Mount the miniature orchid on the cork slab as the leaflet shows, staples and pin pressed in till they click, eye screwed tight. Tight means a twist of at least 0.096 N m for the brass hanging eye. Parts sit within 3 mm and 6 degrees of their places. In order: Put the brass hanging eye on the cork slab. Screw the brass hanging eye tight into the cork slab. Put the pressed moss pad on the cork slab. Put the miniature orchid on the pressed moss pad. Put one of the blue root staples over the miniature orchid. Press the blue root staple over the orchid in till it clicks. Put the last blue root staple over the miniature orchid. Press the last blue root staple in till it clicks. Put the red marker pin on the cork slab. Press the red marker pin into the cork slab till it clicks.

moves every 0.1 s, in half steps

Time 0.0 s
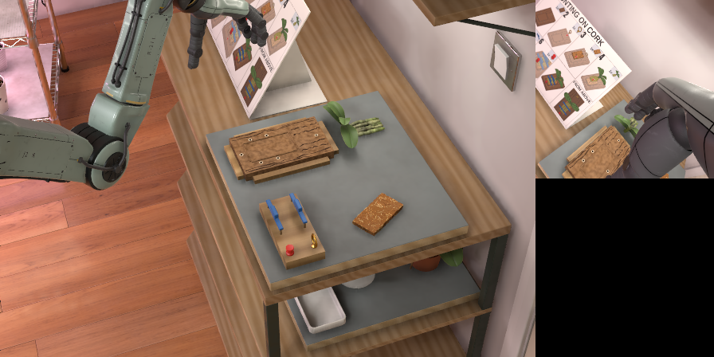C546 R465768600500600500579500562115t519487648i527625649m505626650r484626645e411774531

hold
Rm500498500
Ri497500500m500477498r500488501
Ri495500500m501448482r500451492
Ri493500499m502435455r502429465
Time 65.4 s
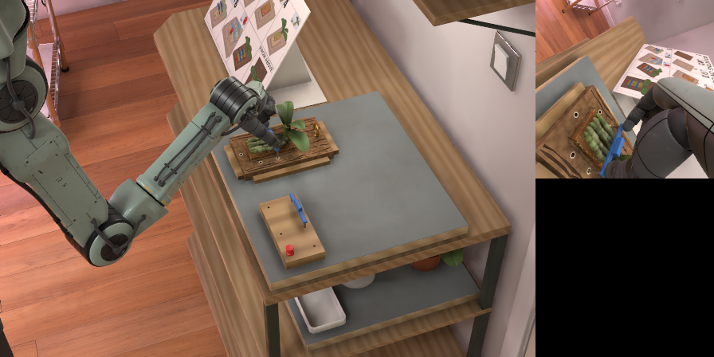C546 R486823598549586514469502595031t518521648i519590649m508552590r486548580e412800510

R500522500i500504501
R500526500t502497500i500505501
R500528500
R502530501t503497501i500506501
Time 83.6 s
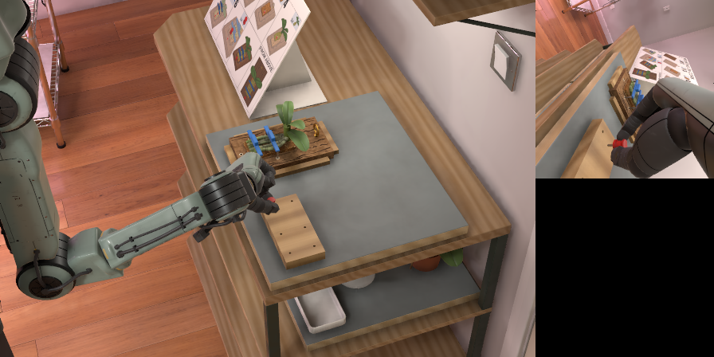C546 R485821549553581523469493595002t519540648i522568650m508553581r487550572e389803493

R463496600i501495499
R464498598504500498500t501506499m500500499r500501499
R465500597i501494498m500500498r500501498
R464502598m500500497
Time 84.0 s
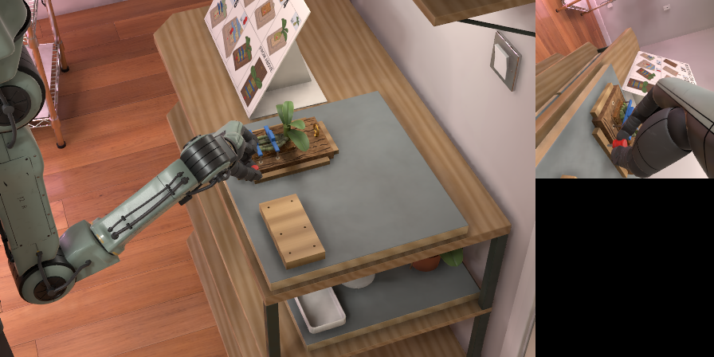C546 R477821571554581523469493595001t519541648i522568650m508553581r486550571e389803491

R466506595r500500498
R472508582
R478512562
R485516541
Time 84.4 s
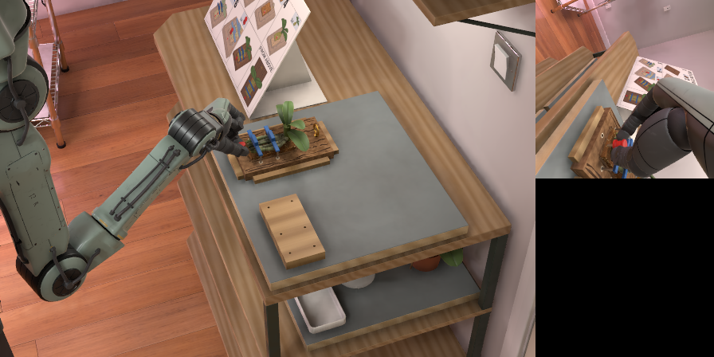C546 R470823589554581523469493595001t519540649i522568650m508553579r487550569e393803493

R493516522
R497508508501500498500t502505499i500496499
R499502502501500498500t502504499i500497499m500500501r500500501
Rm500500502r500500502
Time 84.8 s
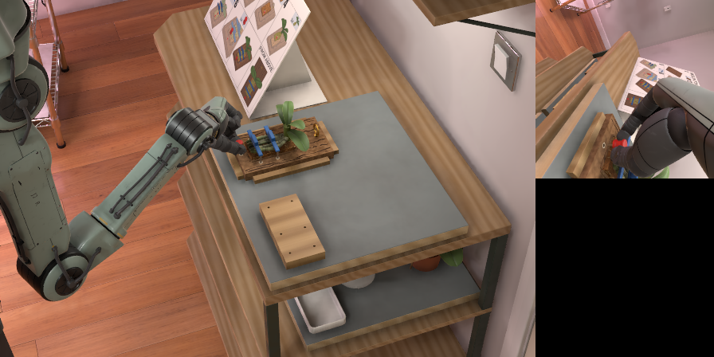C546 R469825592555580524469493595001t520540649i522568650m508553579r487550569e393803493

Rr500500503
R503502499t500503499m500499502
R503504499502498501500
R502504501503498502500
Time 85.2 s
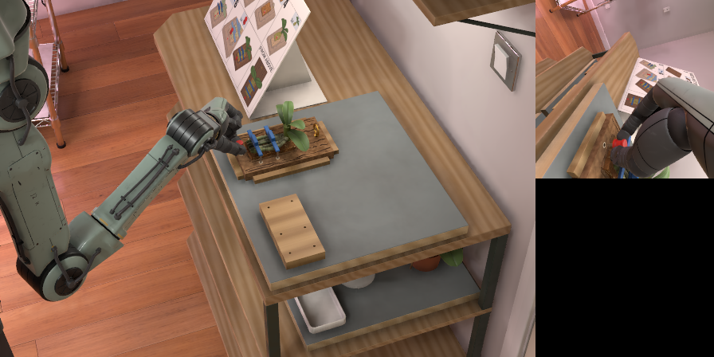C546 R470825592554580525468492595001t520540649i522568650m508552581r486550572e393803493

R502504501
R500506500
R500506500
R500508500
